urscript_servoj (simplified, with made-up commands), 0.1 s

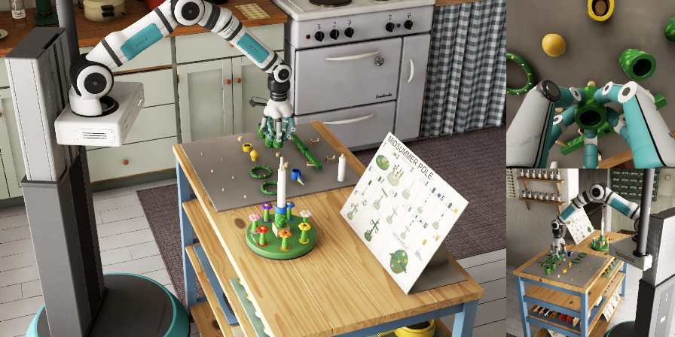R joints -27 54 81 0 45 3, 616 283 886, 0 0 -100, 91 41 0, 30, tips 0 -23 145, 21 -7 145, 13 18 145, -13 19 145, -21 -7 145. Torso joints 752. Base. Camera 740 -1981 2073, -8 86 -50, 100 9 -1
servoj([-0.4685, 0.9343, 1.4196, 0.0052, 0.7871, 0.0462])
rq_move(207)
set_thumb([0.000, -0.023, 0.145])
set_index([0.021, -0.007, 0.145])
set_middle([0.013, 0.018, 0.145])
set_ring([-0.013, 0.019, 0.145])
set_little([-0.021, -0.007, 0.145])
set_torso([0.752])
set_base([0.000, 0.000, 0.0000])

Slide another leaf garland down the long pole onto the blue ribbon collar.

servoj([-0.4357, 0.8319, 1.4778, 0.0053, 0.8347, 0.0135])
rq_move(230)
set_thumb([0.000, -0.012, 0.140])
set_index([0.009, -0.002, 0.139])
set_middle([0.004, 0.006, 0.137])
set_ring([-0.005, 0.007, 0.138])
set_little([-0.007, -0.003, 0.137])
